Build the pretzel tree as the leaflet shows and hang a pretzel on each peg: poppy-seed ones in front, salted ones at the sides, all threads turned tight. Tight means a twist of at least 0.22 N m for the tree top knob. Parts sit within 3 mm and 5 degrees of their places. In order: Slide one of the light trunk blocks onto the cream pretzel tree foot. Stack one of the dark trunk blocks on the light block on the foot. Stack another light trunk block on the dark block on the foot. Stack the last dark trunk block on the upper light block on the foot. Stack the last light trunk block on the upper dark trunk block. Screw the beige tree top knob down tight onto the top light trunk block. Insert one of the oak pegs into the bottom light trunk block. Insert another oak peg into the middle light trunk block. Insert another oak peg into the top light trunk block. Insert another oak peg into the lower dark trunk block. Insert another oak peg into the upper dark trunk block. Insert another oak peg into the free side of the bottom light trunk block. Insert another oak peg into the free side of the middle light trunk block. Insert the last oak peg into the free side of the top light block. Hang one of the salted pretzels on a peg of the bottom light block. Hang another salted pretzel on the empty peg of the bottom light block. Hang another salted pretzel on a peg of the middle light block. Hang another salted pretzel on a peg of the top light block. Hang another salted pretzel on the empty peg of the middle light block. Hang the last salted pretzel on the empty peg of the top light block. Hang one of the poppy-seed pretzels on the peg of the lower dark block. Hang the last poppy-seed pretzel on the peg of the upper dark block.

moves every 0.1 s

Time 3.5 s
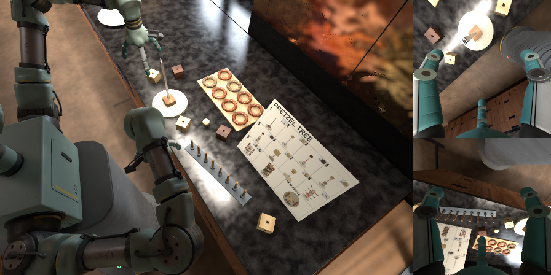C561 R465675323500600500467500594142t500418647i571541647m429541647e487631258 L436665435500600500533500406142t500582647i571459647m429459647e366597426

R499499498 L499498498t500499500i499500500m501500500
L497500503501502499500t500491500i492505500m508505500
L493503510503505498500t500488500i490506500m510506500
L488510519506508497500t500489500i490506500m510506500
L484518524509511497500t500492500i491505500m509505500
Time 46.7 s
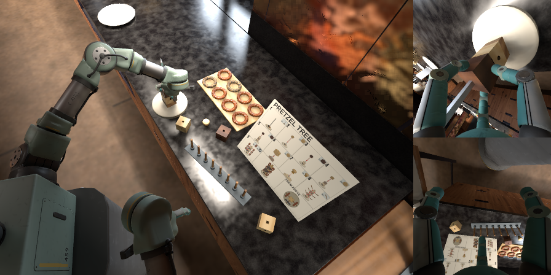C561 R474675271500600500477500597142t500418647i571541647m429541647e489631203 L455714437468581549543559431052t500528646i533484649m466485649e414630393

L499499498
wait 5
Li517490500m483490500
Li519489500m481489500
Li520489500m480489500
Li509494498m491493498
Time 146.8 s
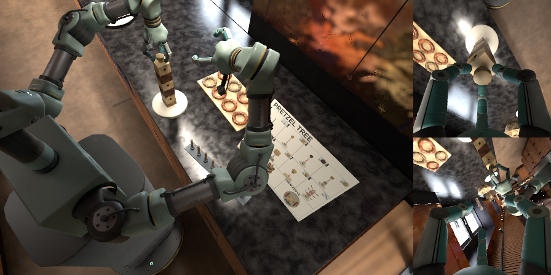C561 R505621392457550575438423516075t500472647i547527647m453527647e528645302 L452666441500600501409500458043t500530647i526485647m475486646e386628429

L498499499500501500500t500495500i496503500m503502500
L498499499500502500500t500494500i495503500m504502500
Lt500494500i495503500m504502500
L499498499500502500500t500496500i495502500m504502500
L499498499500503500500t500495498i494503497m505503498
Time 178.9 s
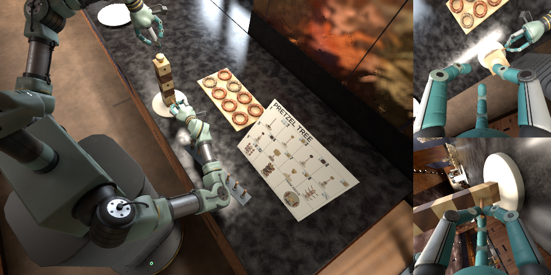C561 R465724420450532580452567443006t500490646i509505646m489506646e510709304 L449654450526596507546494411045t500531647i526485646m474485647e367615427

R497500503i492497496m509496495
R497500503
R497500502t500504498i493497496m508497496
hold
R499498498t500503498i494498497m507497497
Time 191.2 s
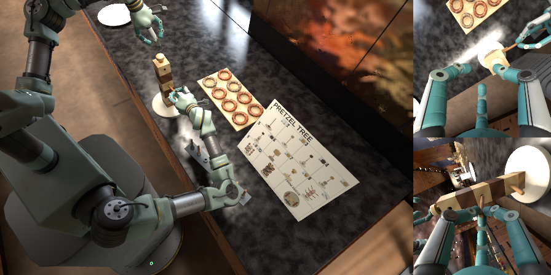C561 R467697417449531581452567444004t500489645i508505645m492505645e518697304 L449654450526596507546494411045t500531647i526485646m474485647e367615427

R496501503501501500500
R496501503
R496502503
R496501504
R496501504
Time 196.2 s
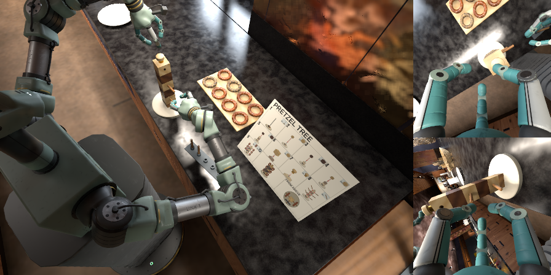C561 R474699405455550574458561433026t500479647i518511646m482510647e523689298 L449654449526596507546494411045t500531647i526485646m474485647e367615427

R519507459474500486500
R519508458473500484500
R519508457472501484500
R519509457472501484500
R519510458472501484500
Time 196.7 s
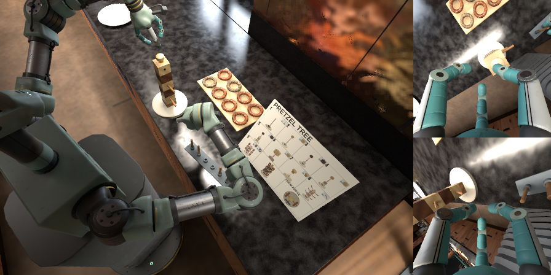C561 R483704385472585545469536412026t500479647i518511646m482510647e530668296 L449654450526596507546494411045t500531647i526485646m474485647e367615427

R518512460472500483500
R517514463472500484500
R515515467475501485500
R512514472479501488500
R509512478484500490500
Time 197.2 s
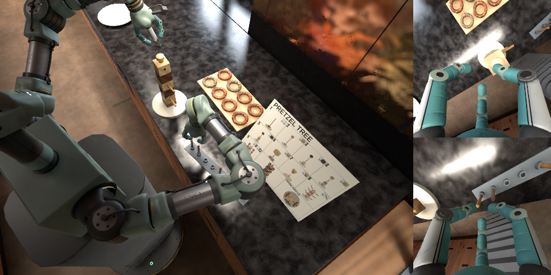C561 R491711369494599509473507404026t500479647i518511646m482510647e529653301 L449654450526596507546494411045t500531647i526485646m474485647e367615427

R507509483488500492500
R504505489492500495500
hold
R500500498
hold
hold
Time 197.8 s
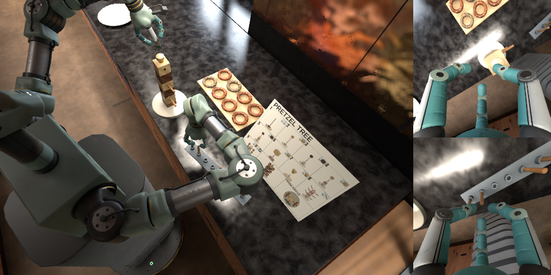C561 R493714365500600500473500404026t500479647i518511646m482510647e528651304 L449654450526596507546494411045t500531647i526485646m474485647e367615427

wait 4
R499499500
hold
hold
hold
R500505499
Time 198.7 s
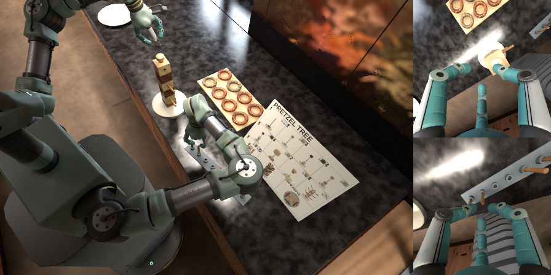C561 R493714365500600500473500404026t500479647i518511646m482510647e528651304 L449654450526596507546494411045t500531647i526485646m474485647e367615427

R500511498
R500517498
R500518499
R500517499
R500515499
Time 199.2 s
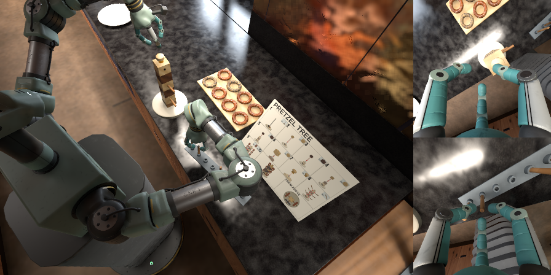C561 R493722365500600500473500404026t500479647i518511646m482510647e528655304 L449654450526596507546494411045t500531647i526485646m474485647e367615427

R500512499
R499509498
R499505499
hold
R500499499
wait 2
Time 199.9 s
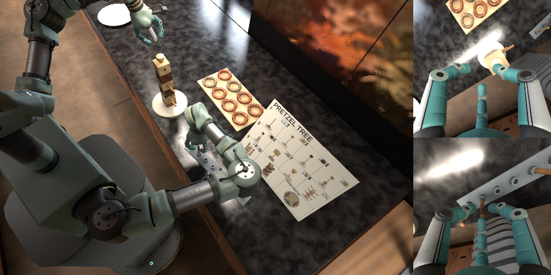C561 R493725365500600500473500404026t500479647i518511646m482510647e528658304 L449654450526596507546494411045t500531647i526485646m474485647e367615427

hold
Rt500504500i497498500m504498500
Rt500505500i491495500
Rt500505500i496497500m504498500
Rt500505500i495497500m504497500
Rt500505500i497498500m504497500
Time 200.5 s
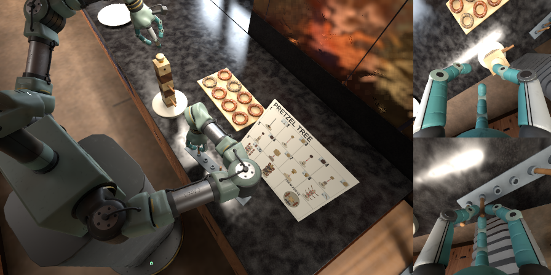C561 R493725365500600500473500404013t500486647i512507647m487507647e528658304 L449654450526596507546494411045t500531647i526485646m474485647e367615427

Rt500501499i498499499m501499499
Rt500506497i491495496m508496496
Rt500501500i499500500m501500500
Rt500505498i494496497m507497497
Rt500511494i486492491m514492491
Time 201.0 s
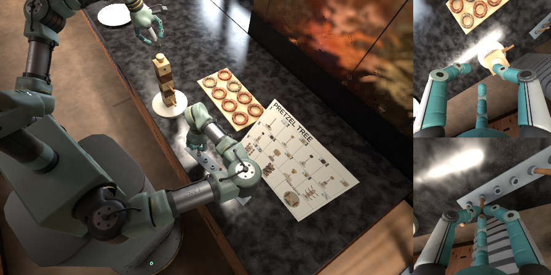C561 R493725365500600500473500404006t500489646i509505646m490506646e528658304 L449654450526596507546494411045t500531647i526485646m474485647e367615427

Rt500514492i481489487m519489487
Rt500512494i483491489m516490490
Ri484492490m516491490
hold
Ri485492490m515491490
Rt500511494i485493491m514492491
Rt500510495i486493492m514492492
hold
R499496499t500509495i487493492m513492492
R499493499i487494492
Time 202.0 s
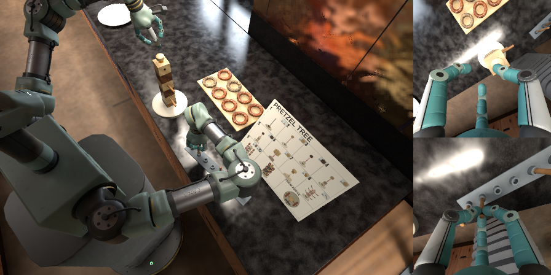C561 R493725365500600500473500404005t500490645i508505646m490505646e528658304 L449654450526596507546494411045t500531647i526485646m474485647e367615427

R499489499m512493493
R500487499t500508496i488494493
R500484499
R500481498
R499479499
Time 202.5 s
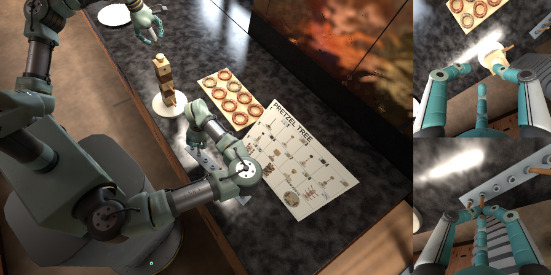C561 R494719365500600500473500404005t500490645i508505646m490505646e528654304 L449654450526596507546494411045t500531647i526485646m474485647e367615427

R498478500501500501500i488495493
R496477504504500502500m511493493
R494475509507500504500
R490472515512499506500
R487470521516499509500
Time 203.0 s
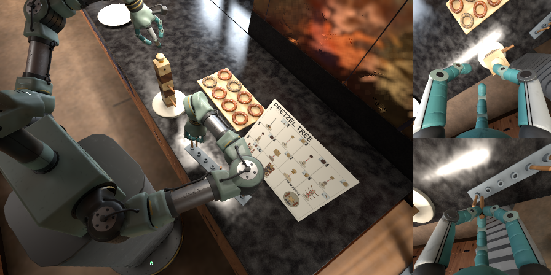C561 R491709369495600508473506404005t500490645i508505646m490505646e529650303 L449654450526596507546494411045t500531647i526485646m474485647e367615427

R484467529521499512500
R481466535524499515500
R479465540527499516500
R479466542529499516500
R479466543529499517500
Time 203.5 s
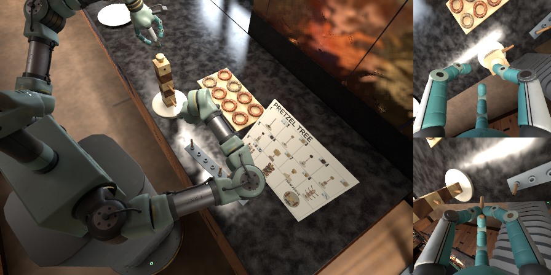C561 R482693386474586543470535411005t500490645i508505646m490505646e529658300 L449654450526596507546494411045t500531647i526485646m474485647e367615427

R479466543529499517500
R479467543529499517500
R479468542528499516500
R482472537526499515500
R484475532522499513500
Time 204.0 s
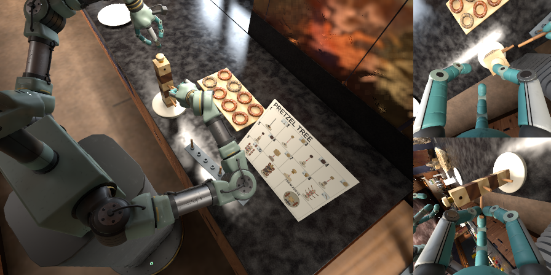C561 R472678407454551573459560432005t500490645i508505646m490505646e526675305 L449654450526596507546494411045t500531647i526485646m474485647e367615427

R487481525518500510500
R490484519513500508500
R494491510508500505500
hold
hold
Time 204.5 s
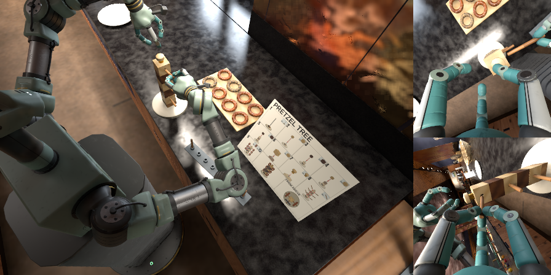C561 R468671416449531580452567443005t500490645i508505646m490505646e521683309 L449654450526596507546494411045t500531647i526485646m474485647e367615427

hold
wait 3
R499499499
R498499500
R497500501
R496500502
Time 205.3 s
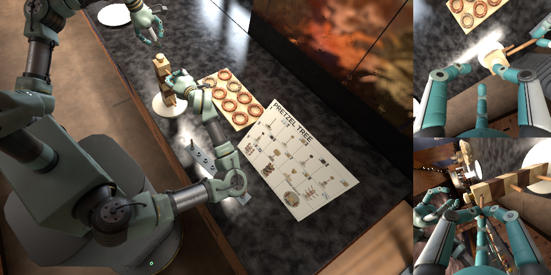C561 R468672416449531580452567443005t500490645i508505646m490505646e521684310 L449654450526596507546494411045t500531647i526485646m474485647e367615427

R496501503
R495501503
R496501503
R496501503500501499500
R496501503
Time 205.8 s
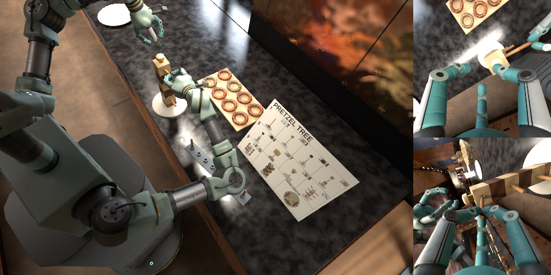C561 R466673418449531580452567444005t500490645i508505646m490505646e520684312 L449654450526596507546494411045t500531647i526485646m474485647e367615427

R496501504i489495494m512494493
R496501504
R496501504
R496501503
R497501503
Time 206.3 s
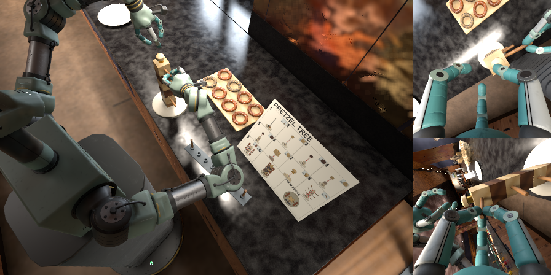C561 R465674421450532581452567444005t500490645i508505646m490506646e519684314 L449654450526596507546494411045t500531647i526485646m474485647e367615427

R497500502
R497500502
R497500501
R498500501
R500498498
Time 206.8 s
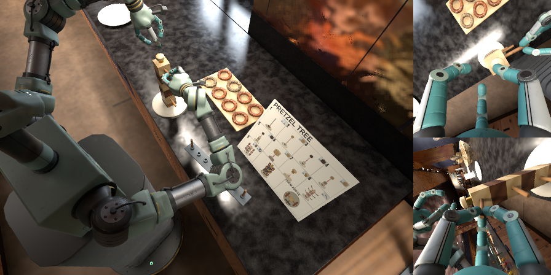C561 R464674422450532581452567444005t500490645i508505646m490506646e518685315 L449654449526596507546494411045t500531647i526485646m474485647e367615427

hold
hold
R499499499
hold
hold
Rt500498499i500500498m501500498
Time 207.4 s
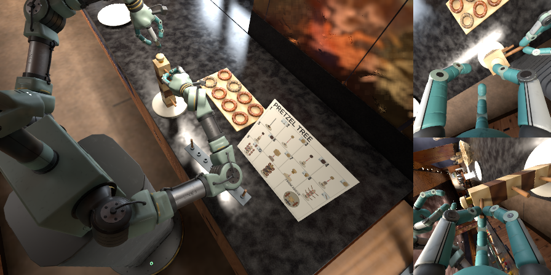C561 R464674422450532581452567444005t500490645i509505646m490506646e518685315 L449654450526596507546494411045t500531647i526485646m474485647e367615427

Rt500488498i508505499m492505499
Rt500490497
Rt500488499i508505499m492505499
Rt500497502i507504501m495503501
Rt500500503i503502502m498501502
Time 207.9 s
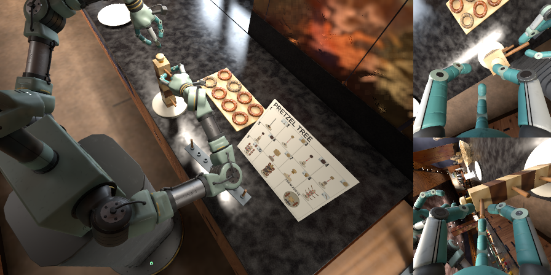C561 R464674422450532581452567444028t500477645i518511645m481511645e518685315 L449654450526596507546494411045t500531647i526485646m474485647e367615427

Ri501500502m500500502
Rt500502501
Rt500501501
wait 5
R500498498
hold
hold
R501497495
R503495491
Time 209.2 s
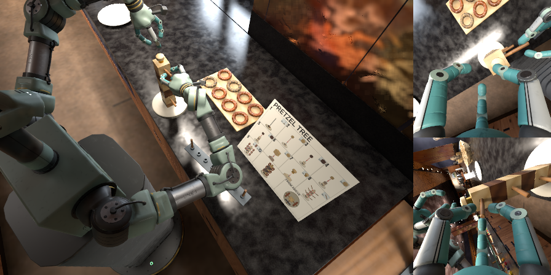C561 R464674422450532581452567444026t500479647i519511646m482511646e518685315 L449654450526596507546494411045t500531647i526485646m474485647e367615427

R507494487
R509494484
R514496480500500498500
R518500476500501497500
R523505473499503495500
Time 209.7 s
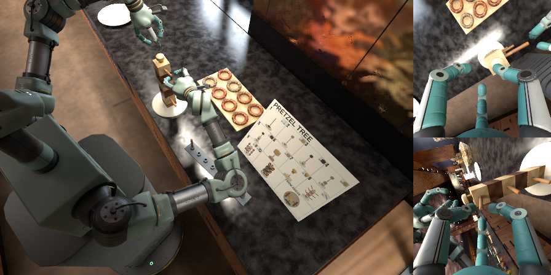C561 R469673415451533581453568444026t500479647i519511646m482511646e522684308 L449654450526596507546494411045t500531647i526485646m474485647e367615427

R526510472499504493500
R527513474499504492500
R526516477498503492500
R521515481498503493500
R516512486499503494500
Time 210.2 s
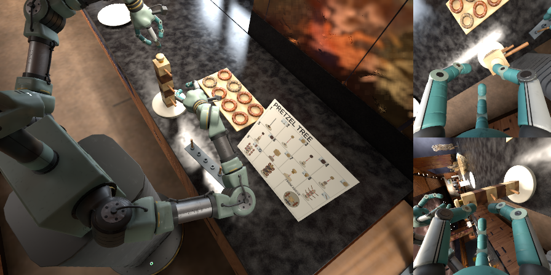C561 R482679404460539583458572445026t500479647i519511646m482511646e527683294 L449654449526596507546494411045t500531647i526485646m474485647e367615427

R509506491
R503502496500501498500
hold
hold
hold
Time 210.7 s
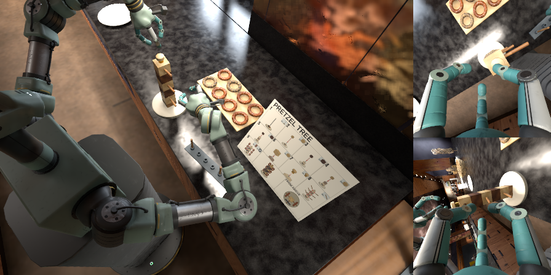C561 R484681402463541583459574446026t500479647i519511646m482511646e528683291 L449654450526596507546494411045t500531647i526485646m474485647e367615427

hold
hold
B499502499
B496510495
B492521489
B487532483
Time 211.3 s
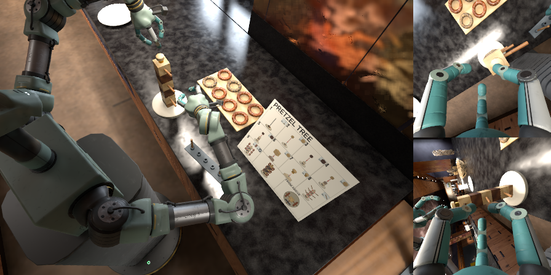C561 R483682402465541584458573447026t500479647i519511646m482511646e523683291 L448654449526596507544495410045t500531647i526485646m474485647e365615429

B484542478
B481551474
R496498501 B478558471
B476562468
B476564467
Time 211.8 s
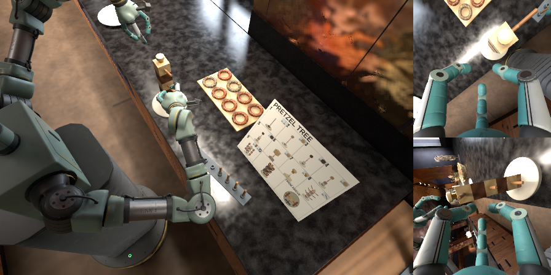C561 R462681405473541587453574451026t500479647i519511646m482511646e496683290 L433654456527596504534494406045t500531647i526485646m474485647e350615442

B477564467
B477562468
B478558470
B480552473
B484543478
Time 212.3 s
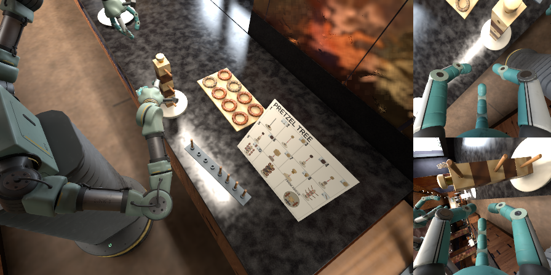C561 R443681410483541590448574456026t500479647i519511646m482511646e463683291 L420654464528596501524494403045t500531647i526485646m474485647e337615459

B487534483
B491523488
B495511493
hold
hold
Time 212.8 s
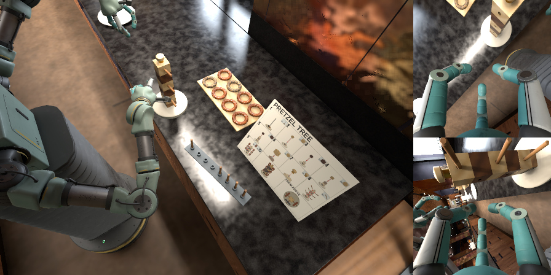C561 R439681411486541590447574458026t500479647i519511646m482511646e452683292 L417654466527596500521494402045t500531647i526485646m474485647e333615465

hold
hold
hold
hold
hold
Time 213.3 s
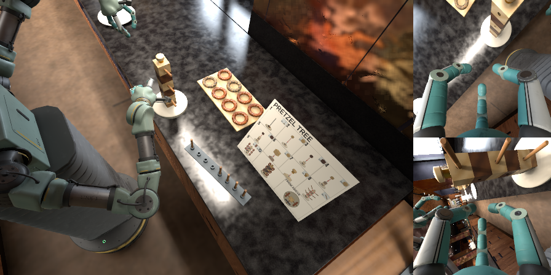C561 R439681411486541590447574458026t500479647i519511646m482511646e452683292 L417654466527596500521494402045t500531647i526485646m474485647e332615465

hold
hold
R506503492497499498500
R513508487494499495500
R523514479491498491500
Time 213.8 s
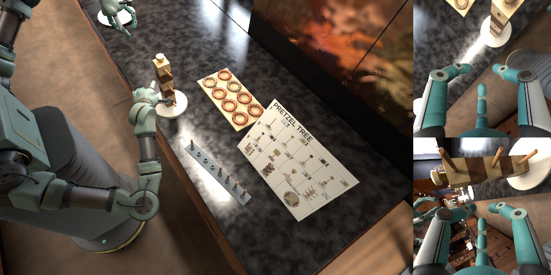C561 R442683408487545588450574454026t500479647i519511646m482511646e453682291 L417654466527596500521494402045t500531647i526485646m474485647e332615465

R530518473488496489500 L498498499
R539523466484495486500
R546525461482493485500
R550528458480492484500
R550529457479491484500
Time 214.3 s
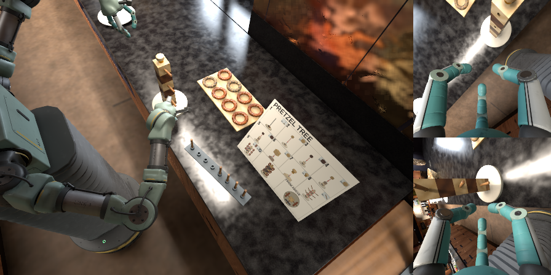C561 R462696392492569572472568432026t500479647i519511646m482511646e454672282 L417654466527596500521494402045t500531647i526485646m474485647e332615465

R548530459479491484500
R545530461479491486500
R539528467481491488500
R533525472484492490500
R525521479488493493500
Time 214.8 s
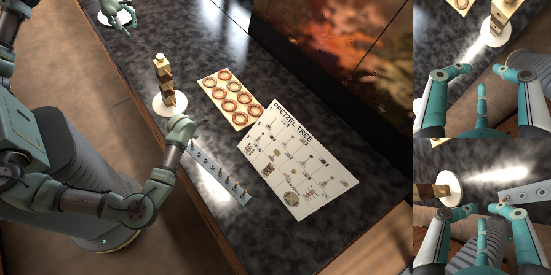C561 R482710375499587549494548413026t500479647i519511646m482511646e455664282 L417654466527596500521494402045t500531647i526485646m474485647e332615465

R518517485491495495500
R509510491494497497500
hold
hold
hold
hold
